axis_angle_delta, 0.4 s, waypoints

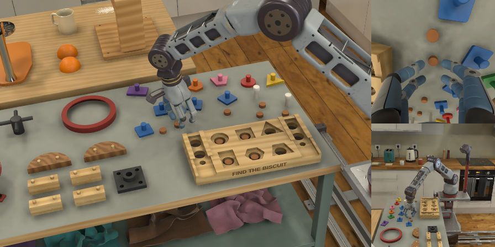R 767 -447 28, -16 -5 -99, 28 -96 0, 32, tips 18 -24 147, 18 24 147, -18 24 147, -18 -24 147. Base. Camera 1068 931 1126, -17 -76 -62, -97 26 -5

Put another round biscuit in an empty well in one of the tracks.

position: 0.0 0.1 -1.0; gripper: 0.3; thumb: 0.0 1.3 -0.2; index: 0.0 -1.5 -0.3; middle: 0.0 -1.6 -0.3; ring: 0.0 1.5 -0.3
